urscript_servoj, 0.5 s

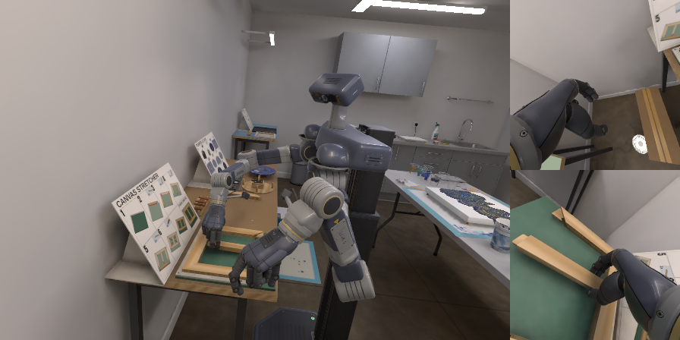R joints 2 73 -89 73 87 -52 -24, 429 165 41, 0 0 -100, 0 100 0, 24, tips 15 26 124, 23 65 125, 6 66 125, -10 43 56, -22 42 51. L joints 102 55 -32 106 60 -109 -8, 270 554 212, 1 0 -100, -92 -39 -1, 58, tips 15 -10 125, 23 -83 125, 7 -83 125, -10 -40 66, -22 -39 59. Torso joints 580. Base. Camera 274 1039 626, 4 -95 -31, -99 -7 9
servoj([0.0391, 1.2707, -1.5461, 1.2813, 1.5263, -0.9019, -0.4212]) # right
rq_move(191) # right
set_thumb([0.015, 0.026, 0.124]) # right
set_index([0.023, 0.065, 0.125]) # right
set_middle([0.006, 0.066, 0.125]) # right
set_ring([-0.010, 0.043, 0.056]) # right
set_little([-0.022, 0.042, 0.051]) # right
servoj([1.7881, 0.9603, -0.5665, 1.8548, 1.0507, -1.8965, -0.1420]) # left
rq_move(101) # left
set_thumb([0.015, -0.010, 0.125]) # left
set_index([0.023, -0.083, 0.125]) # left
set_middle([0.007, -0.083, 0.125]) # left
set_ring([-0.010, -0.040, 0.066]) # left
set_little([-0.022, -0.039, 0.059]) # left
set_torso([0.580])
set_base([0.000, 0.000, 0.0000])

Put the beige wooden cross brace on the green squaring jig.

servoj([0.0317, 1.2373, -1.5403, 1.2261, 1.5313, -0.8930, -0.4820]) # right
rq_move(231) # right
set_thumb([0.018, 0.052, 0.115]) # right
set_index([0.022, 0.051, 0.121]) # right
set_middle([0.006, 0.055, 0.121]) # right
set_ring([-0.011, 0.043, 0.056]) # right
set_little([-0.021, 0.041, 0.051]) # right
rq_move(100) # left
set_little([-0.021, -0.039, 0.060]) # left
set_base([0.000, 0.000, 0.0002])
